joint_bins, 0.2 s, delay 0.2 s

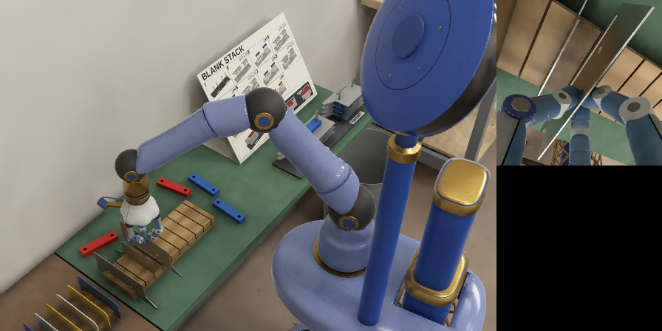R joints -15 33 16 90 -10 59 133, 508 227 103, 0 0 -100, -16 -99 0, 0, tips 0 -7 146, 5 4 145, -5 4 145. Torso joints 516. Base. Camera -226 1026 1379, 34 -63 -70, -88 -47 -1

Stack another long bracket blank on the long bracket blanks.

128 124 128 120 130 140 126 65 128 128 128 128 128 128 128 128 128 128 128 128 128
